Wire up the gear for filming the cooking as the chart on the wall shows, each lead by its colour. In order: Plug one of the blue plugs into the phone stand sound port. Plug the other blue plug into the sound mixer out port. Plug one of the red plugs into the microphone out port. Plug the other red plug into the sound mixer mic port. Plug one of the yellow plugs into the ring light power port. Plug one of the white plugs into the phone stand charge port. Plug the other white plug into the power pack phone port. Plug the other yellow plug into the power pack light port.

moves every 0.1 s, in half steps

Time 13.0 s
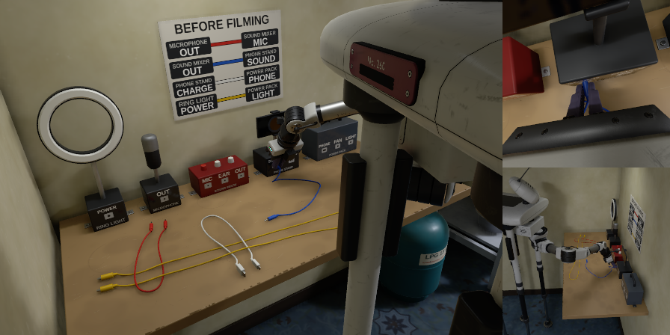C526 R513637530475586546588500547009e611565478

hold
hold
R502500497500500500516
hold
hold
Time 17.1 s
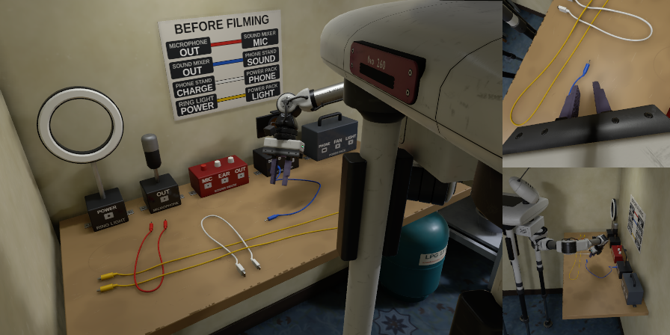C526 R511627476476586455412501548025e607552476

R489538452500576500500e559504475
R492538451500566500500e544498478
R496528462500548500500e525492484
R497516478500528500500e512494491
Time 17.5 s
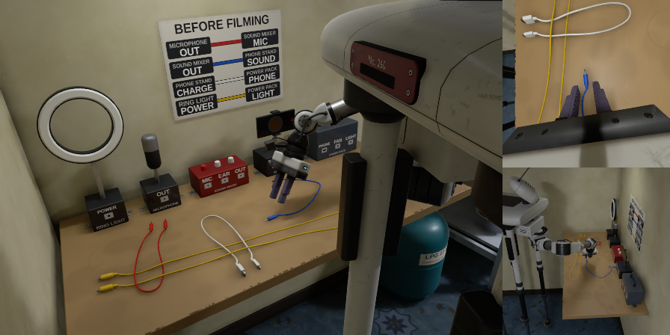C526 R509634466459586471444500583025e616551472

R497508490500512500500e505496496
R500502497e503502500
Re500500500
hold
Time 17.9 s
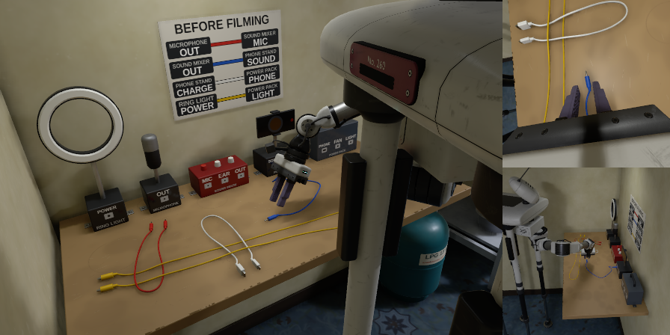C526 R509635465457586474448500586025e617551471

R497508500
R494520498
R490530497
R486538495
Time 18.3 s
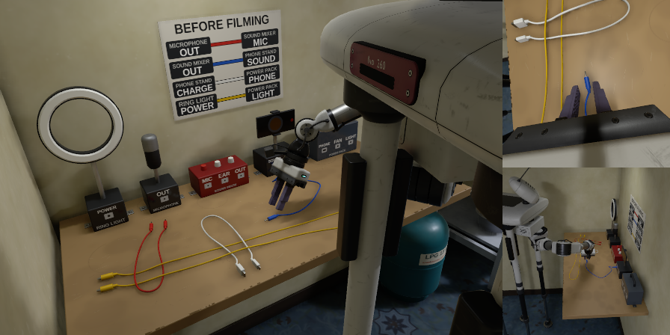C526 R508638465457586473448500585025e615552473

R488540493500500503500
R492532494
R495518496500500500500
hold
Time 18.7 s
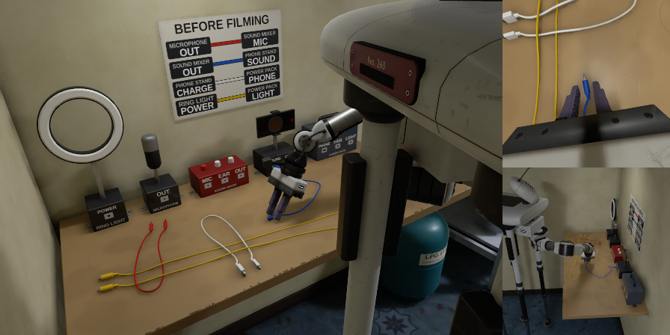C526 R505645464456586473448500585025e611555476

hold
R500500500
R500500500500500500475
hold
hold
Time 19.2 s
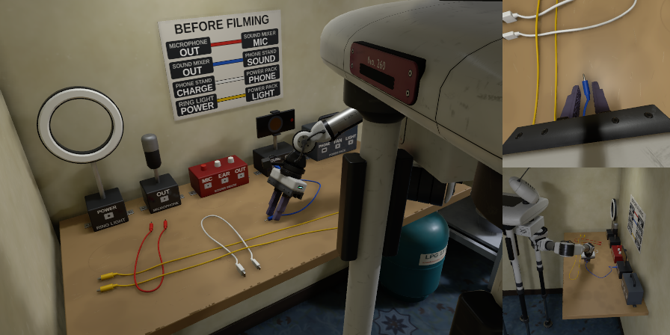C526 R505645464457586473448500585015e611555476

hold
hold
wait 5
R499500502
hold
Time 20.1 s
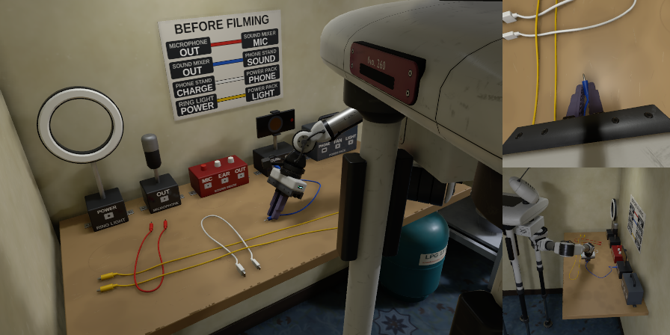C526 R505645464457586473448500585009e611555476

hold
hold
R500478500
R500452500500498500500
R502424501500488500500
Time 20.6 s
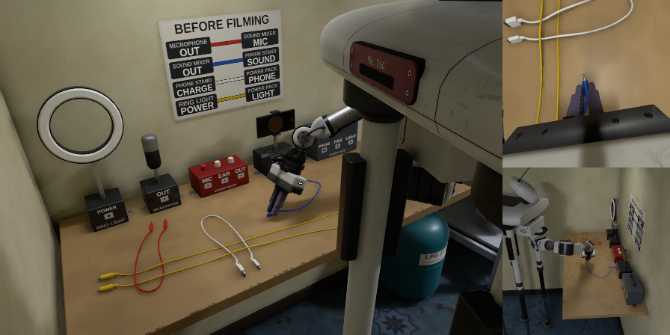C526 R505640464457586473447500585009e612552475

R502414501500474500500e518504493
R502438504500450500500e497532513
R502474507499430502500
R502496507497420500500
